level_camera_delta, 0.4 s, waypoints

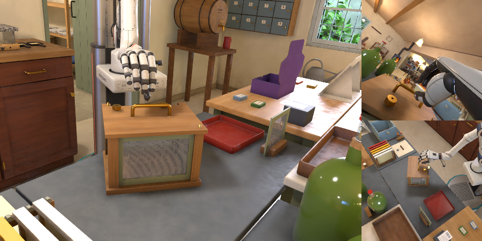R -83 285 927, 21 65 -73, 19 -76 -62, 27, tips 21 42 177, 30 91 178, 6 91 178, -18 92 173, -39 94 155. Base. Camera 1282, 3 38 92, 100 -8 0

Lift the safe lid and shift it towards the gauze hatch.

R517539472500499500501t500500500i500500500m500500500l500500500
